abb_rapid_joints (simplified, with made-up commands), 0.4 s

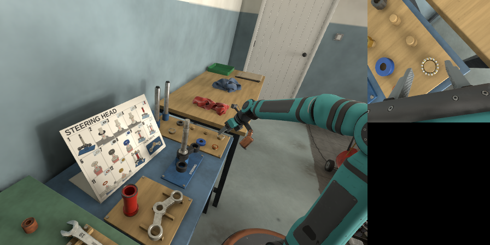R joints 29 -5 122 28 41 136, 615 -230 59, 50 7 -86, -3 -99 -10, 65. Camera 124 575 642, 61 -59 -52, -64 -76 11
MoveAbsJ [29.1,-4.7,122.3,28.4,40.6,136.0], v10, fine, tool0;
g_MoveTo 65.5;

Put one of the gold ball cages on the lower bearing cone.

MoveAbsJ [28.2,-2.6,123.9,30.2,37.0,134.1], v80, fine, tool0;
